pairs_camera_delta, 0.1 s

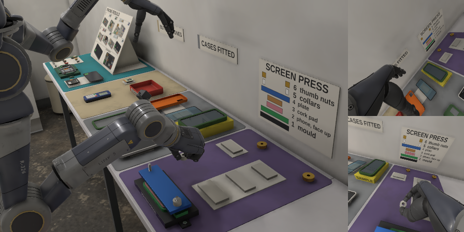R 27 103 981, -7 63 77, 94 -23 27, 6, tips 16 32 124, 15 61 125, 7 45 63, -10 43 56, -22 42 51. L -68 -261 1221, 9 90 43, -99 14 -8, 96, tips 15 12 123, 21 -106 124, 4 -106 125, -13 -107 122, -28 -104 102. Base. Camera 610, -9 -89 -44

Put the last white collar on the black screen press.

R: position x=-48 y=+2 z=+0 rotation rx=-0.6 ry=-5.4 rz=-2.6 grip=-6 thumb thumb_x=+1 thumb_y=+10 thumb_z=-3 index index_x=+1 index_y=-10 index_z=-3 middle middle_x=+0 middle_y=+0 middle_z=+0 ring ring_x=+0 ring_y=+0 ring_z=+0 little little_x=+0 little_y=+0 little_z=+0 | L: position x=+0 y=+0 z=+0 rotation rx=+0.1 ry=+0.0 rz=+0.0
